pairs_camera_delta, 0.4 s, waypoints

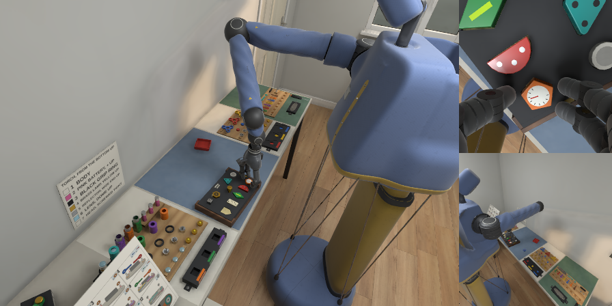R 97 130 1465, -8 77 63, -41 -60 68, 47, tips 0 -34 176, 15 35 178, -15 35 178. Base. Camera 1901, 7 -77 -63

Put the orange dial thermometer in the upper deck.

position x=+1 y=-17 z=-7 rotation rx=-0.1 ry=+0.8 rz=+0.6 grip=+11 thumb thumb_x=+0 thumb_y=-6 thumb_z=+0 index index_x=+0 index_y=+6 index_z=+0 middle middle_x=+0 middle_y=+5 middle_z=+0 | base forward=+0 left=+0 turn_left=+0.0
